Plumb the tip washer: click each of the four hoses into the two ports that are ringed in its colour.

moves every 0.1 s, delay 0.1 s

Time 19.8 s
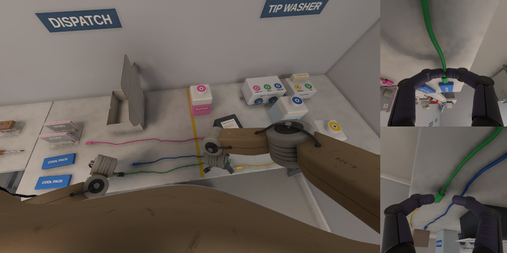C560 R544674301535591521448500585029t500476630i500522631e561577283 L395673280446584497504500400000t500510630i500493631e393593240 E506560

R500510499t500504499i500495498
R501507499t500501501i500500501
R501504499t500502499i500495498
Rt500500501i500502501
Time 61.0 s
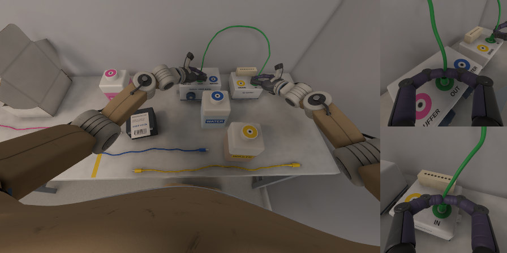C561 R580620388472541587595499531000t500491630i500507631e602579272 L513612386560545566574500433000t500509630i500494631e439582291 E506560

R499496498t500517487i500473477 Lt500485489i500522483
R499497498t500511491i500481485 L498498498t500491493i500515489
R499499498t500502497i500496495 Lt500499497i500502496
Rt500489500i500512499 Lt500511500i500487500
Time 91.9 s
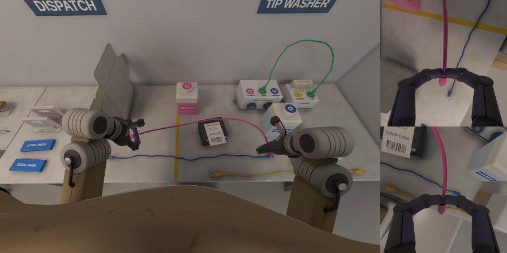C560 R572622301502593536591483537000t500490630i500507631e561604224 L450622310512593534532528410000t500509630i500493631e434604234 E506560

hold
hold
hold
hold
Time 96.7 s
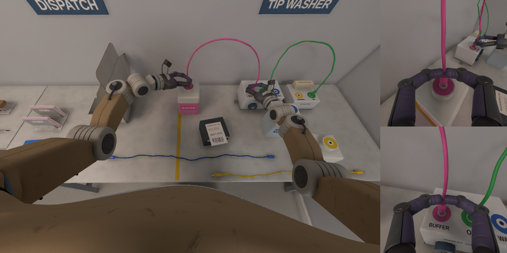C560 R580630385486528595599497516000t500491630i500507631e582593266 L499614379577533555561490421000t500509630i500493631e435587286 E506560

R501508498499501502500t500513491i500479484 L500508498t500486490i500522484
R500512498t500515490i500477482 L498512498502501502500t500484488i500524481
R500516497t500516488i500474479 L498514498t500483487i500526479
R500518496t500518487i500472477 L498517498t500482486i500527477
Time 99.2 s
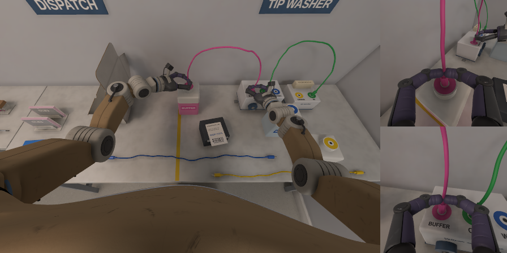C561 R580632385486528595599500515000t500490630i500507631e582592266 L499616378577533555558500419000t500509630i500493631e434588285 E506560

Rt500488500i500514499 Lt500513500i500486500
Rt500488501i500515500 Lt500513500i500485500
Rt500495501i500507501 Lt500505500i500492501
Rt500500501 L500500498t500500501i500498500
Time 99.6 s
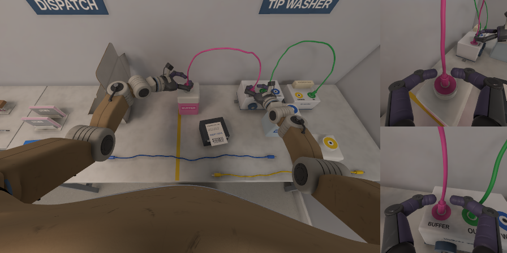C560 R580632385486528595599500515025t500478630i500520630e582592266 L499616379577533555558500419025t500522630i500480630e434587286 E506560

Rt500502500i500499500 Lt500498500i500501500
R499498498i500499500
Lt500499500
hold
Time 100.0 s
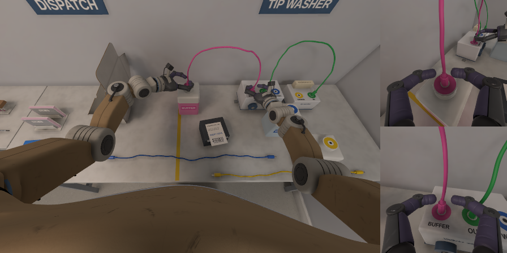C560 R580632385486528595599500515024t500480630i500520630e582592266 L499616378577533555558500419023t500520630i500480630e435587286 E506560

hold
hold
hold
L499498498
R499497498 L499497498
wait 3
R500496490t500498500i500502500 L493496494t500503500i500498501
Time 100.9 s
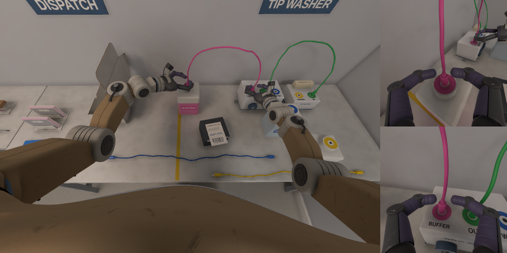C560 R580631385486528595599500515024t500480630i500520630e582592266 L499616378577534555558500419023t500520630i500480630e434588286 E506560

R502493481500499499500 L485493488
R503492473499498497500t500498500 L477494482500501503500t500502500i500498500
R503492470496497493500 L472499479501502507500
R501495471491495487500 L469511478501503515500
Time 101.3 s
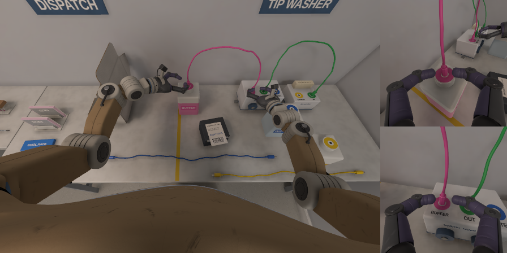C560 R581629377485530594599497517027t500478630i500522631e582597258 L492614373576536554558502418028t500523630i500478631e431591282 E506560

R500499471487492480500 L467523476501504522500
R499503471485490477500e520500486 L468530475501504527500
R498505470484490477500 L469531475501504528500
R498507469484490477500 L469531475500504528500
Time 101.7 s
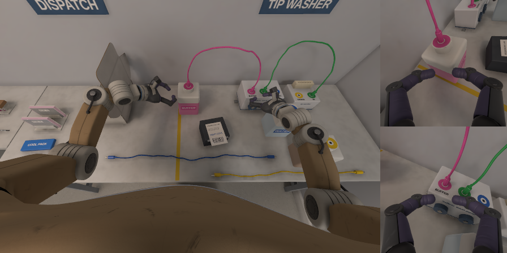C560 R581631363487554583590471533028t500478630i500522631e590599248 L477627362560561551548524415028t500523630i500478630e420595274 E506560

R498509467483489476500 L469531475500505529500
R498510467482489476500 L469529474499505529500
R500512466482490477500 L469528473498505529500
R501513466481490477500 L468526473497505528500
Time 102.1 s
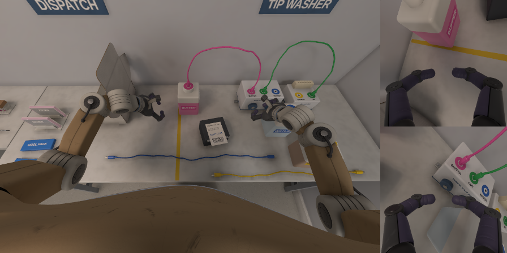C560 R581635351497573568572455552028t500478630i500522631e594598246 L465639353537580548531538413028t500523630i500478630e415596270 E506560

R502514466480489478500 L467525471496505529500
R504514466480489478500 L467522469495505529500
R504515466480489478500 L466520466494506528500
R505515467480489479500 L466517465493506527500
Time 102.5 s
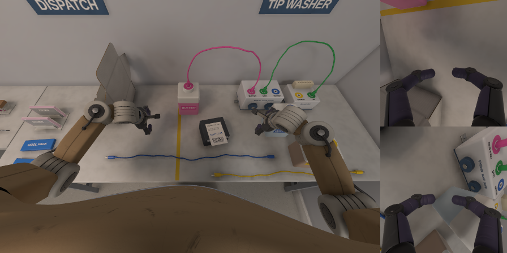C560 R583642336514587547547452574028t500478630i500522631e596598247 L450650340505591541507540409028t500523630i500478630e410596267 E506560

R506515468480490480500 L467515464493506526500
R507515469481490482500 L468512464492506525500
R507516469481490482500 L467509463491506524500
R508516469480490483500 L467507461491507523500
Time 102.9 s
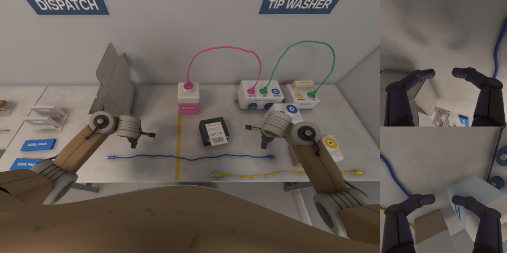C560 R587649322534590527521465591028t500478630i500522631e594598248 L435656325474591532485529405028t500523630i500478630e410597262 E506560

R508515471481491484500 L467506462491507521500
R507514474483491486500 L469504465492506519500
R507512477486492488500 L473502470493505516500
R506509482489495491500 L480501476495504512500
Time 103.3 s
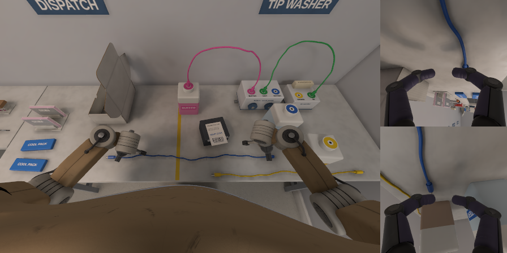C560 R591655311552585510502487599028t500478630i500522631e592598250 L421658310452584525469511405028t500523630i500478630e409599254 E506560

R505507485491496493500 L483500480495503509500
R503505489493497495500 L487499486497502506500
R502503492495498497500 L492499491498502504500
R501501496 L496499494
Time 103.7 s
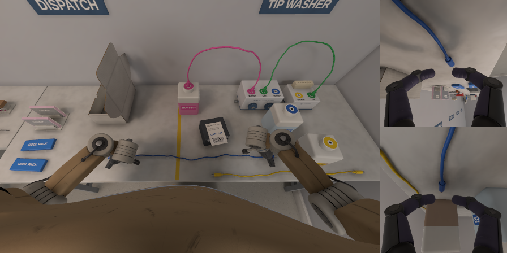C560 R593658305560580504496499600028t500478630i500522631e592598250 L414659303443579523464502407028t500523630i500478630e406599249 E506560

R501500498
L500499499
hold
hold
hold
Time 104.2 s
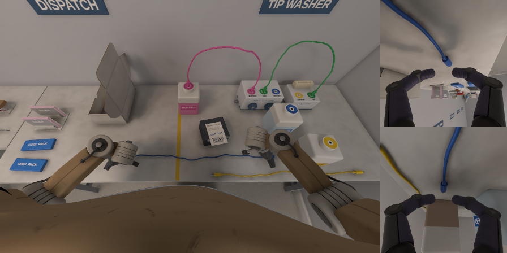C560 R593659304560580503495500600028t500478630i500522631e591598250 L414659302443579523463500407028t500523630i500478630e406599248 E506560

hold
L501499500
hold
R501499500
hold
R500499499
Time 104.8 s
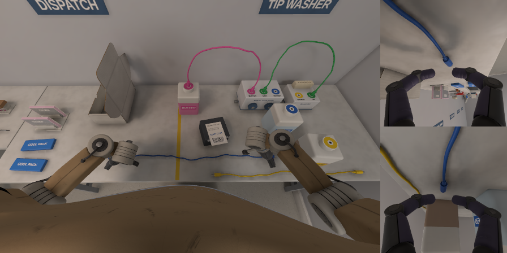C560 R593659304560580503495500600028t500478630i500522631e591598250 L414659302443579523463500407028t500523630i500478630e406599248 E506560

R499502499 L499502499500499500500
R499508499 L497507499499496500500
R499511499 L496509500499494499500
R499510499 L496509500500494499500
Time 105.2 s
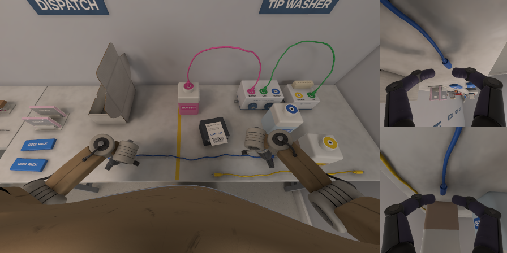C560 R593661304560580503495500600028t500478630i500522631e592597252 L413661302442579520467499406028t500523630i500478630e406599250 E506560

R499509499t500502499i500498499 L497510500500496499500t500497499i500502499
R499510499t500505498i500493497 L499511499t500494498i500507497
R500511499t500502499i500498499 L500511499t500498499i500502499
R500509499t500504499i500494498 L500509499t500496499i500506498
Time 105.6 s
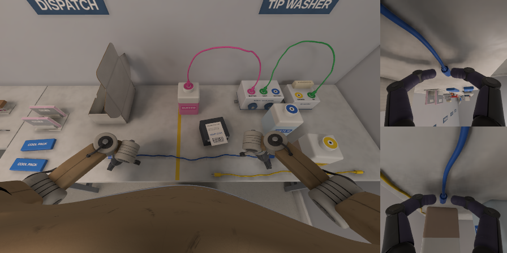C560 R593666304560580503495500600021t500481629i500519629e592596254 L412666302442579517472500404021t500519629i500481629e405598254 E506560

R500505499t500498501i500502501 L500506499t500503501i500498502
R500501499t500502500i500496499 Lt500499499i500504499
Rt500499502i500502502 Lt500502502i500498502
Rt500499502 Lt500502502i500498502
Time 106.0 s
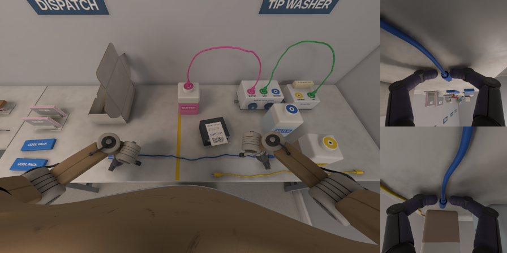C560 R593668304560580503495500600018t500482628i500517629e592596255 L412668302442579517471500404018t500518628i500483629e404597257 E506560

Rt500498503
Rt500497503i500503502 L500500499t500503503i500497502
Rt500503502i500497502 Lt500496502i500503502
Rt500504501i500496501 Li500504501
Lt500496501
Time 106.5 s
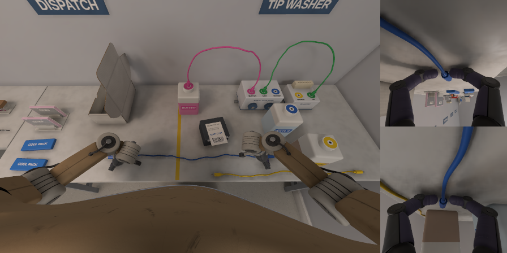C560 R593668305560580503495500600015t500484629i500515630e592596256 L412668302442579517472500404014t500516629i500484630e404597257 E506560

Rt500503500i500495500 Lt500497500i500505500
Rt500502501i500496501 Li500504501
Rt500502501i500496501 Lt500498501i500504501
Rt500503501i500496501 Lt500497501i500504501
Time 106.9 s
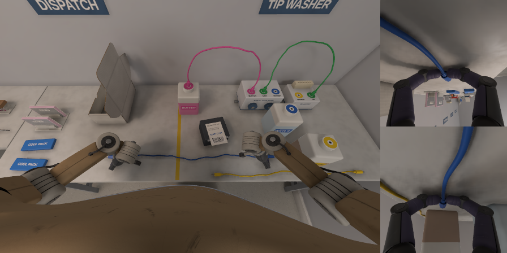C560 R593668305560580503495500600007t500487629i500511630e592596256 L412668302442579517472500404007t500513629i500489630e404597257 E506560

Rt500503501i500496501 Lt500497501i500504501
Rt500503501i500495501 Lt500497501i500504501
Rt500503500i500495500 Lt500497501i500505501
Rt500504500i500495500 Lt500496500i500505500
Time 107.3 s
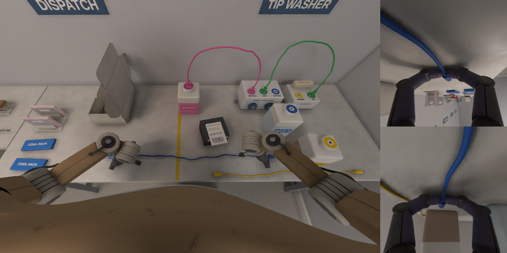C560 R593668305560580503495500600002t500489630i500508631e592596256 L412668303442579517472500404002t500511630i500491631e404597257 E506560

Rt500501499i500496498 Lt500501500i500501499
Rt500505497i500490495 Lt500496498i500507496
Rt500509494i500485490 Lt500492495i500513492
Rt500510494i500484490 Lt500490494i500516490
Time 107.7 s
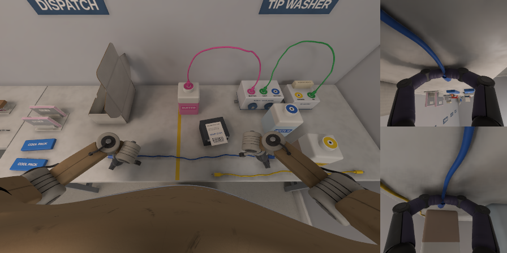C560 R593668305560580503495500600001t500490629i500507630e592596255 L412668303442579517472500404001t500510629i500492630e404597257 E506560

hold
R500499498 L501498498
R500496498 L501495498
R500492498 L501491499
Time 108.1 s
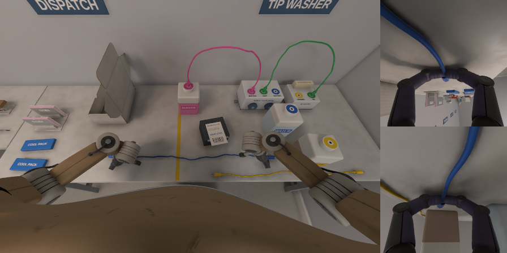C560 R593668304560580503495500600000t500490629i500507630e592596255 L412668302442580517472500404000t500509629i500493630e404597256 E506560

R500489499t500508496i500486492 L500489499t500494497i500511494
R501490499t500505498i500491495 L500490499t500496498i500507496
Rt500504498i500492496
hold
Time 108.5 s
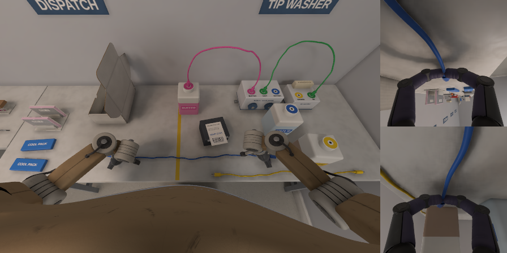C560 R593665304560580503495500600001t500490630i500507631e592596253 L412664302442580517471500404000t500509629i500493630e405598253 E506560

hold
hold
R499491496t500507496i500489493 L503491496t500494497i500511494
R499482494501501500500t500508495i500487491 L506484495500500499500t500493496i500513492
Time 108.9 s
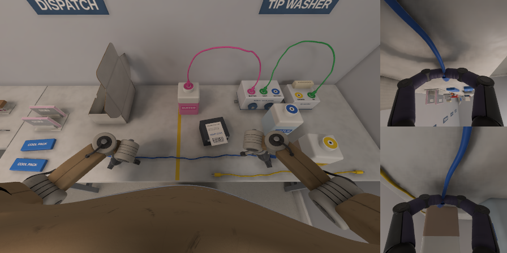C560 R593664304560580503495500600001t500490630i500507631e592596253 L412664302442580517471500404000t500509629i500493630e405598253 E506560

R498473493505502503500i500486491e494509480 L504485497503501494500t500491495i500515491
R496466495510503506500t500510494i500483489 L500490501506502488500t500489493i500517488
R493458498516505509500t500512493i500481487 L495493506508504482500t500492496i500513492
R490453502519506511500t500514490i500478483 L493494508509505477500
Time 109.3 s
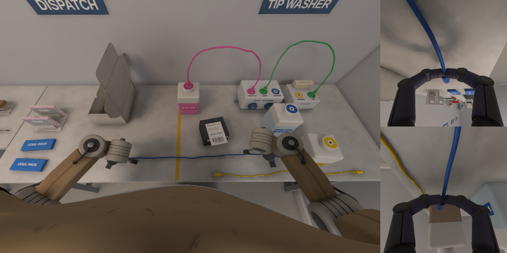C560 R591652303554583509499490599000t500490629i500507631e590600244 L413659302453585523470509405000t500509629i500493630e404599246 E506560

R487450506521507512500t500516489i500475481 L494491507508505475500t500490494i500516489
R485449509522507512500t500517487i500473478 L497486506506505474500t500489493i500519487
R483451511522507512500 L503479505504505473500t500487491i500521484
R480453514521507513500e483503499 L507472505503505473500t500485490i500524482
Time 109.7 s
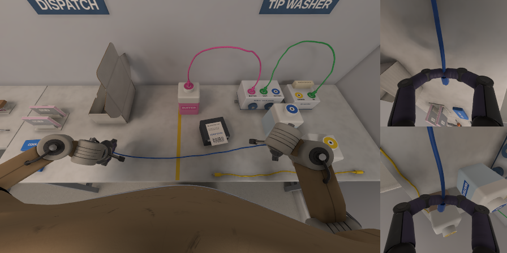C560 R585632306541586530513462592000t500491629i500507630e587603234 L413655306486593535471529409000t500509629i500493631e380581247 E506560

R477455517521507514500e482502506 L511466504502504473500t500484488i500526479
R475458519520506513500e485501511 L514464504501504475500t500483488i500527478
R473460521519506514500t500516489i500474480 L517461503499503475500
R472462523518506515500t500513492i500479485 L520458503497503476500
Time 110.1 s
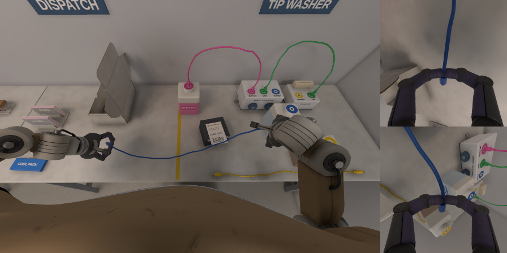C560 R575614315528581552531441575000t500491629i500507630e580604236 L418642308522590537479541411000t500508629i500493631e367563245 E506560

R472464523517506516500t500510495i500484490 L522457503496502477500i500527477e489468504
R471464524516506516500t500508496i500486492 L523456503495501477500
R470465523515506515500t500508495i500486491 L524456503495501478500
R468466524514505515500 L526455503495501479500
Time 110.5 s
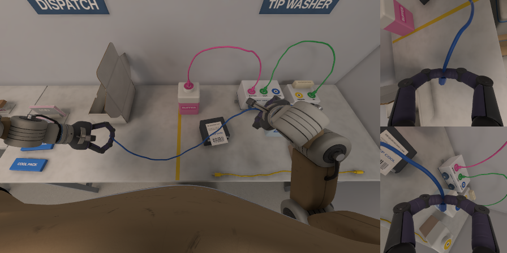C560 R562598325516572568551435556000t500490630i500507631e574602245 L428624309551580531491541409000t500508629i500493631e362548246 E506560

R469467523513505515500t500509495 L527455504494501480500
R469467522513505515500 L527455505494501480500
R469467521513505515500 L527454506494500480500
R469468519512504515500t500511493i500483488 L527455505494500482500
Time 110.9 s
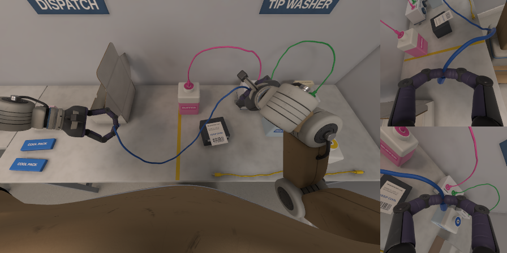C560 R548584336508560579569439539000t500490630i500507631e572598258 L440605311572564524501534406000t500508629i500493631e361543248 E506560

R469466518512504515500t500510494i500484490 L529455506494501482500t500485489i500525480
R470467517511504514500t500509495i500486491 L530456506494502483500
R471467516511504515500 L530455507494502484500
R472468514511503515500t500510493i500483488 L530456506494502485500t500488492i500522484
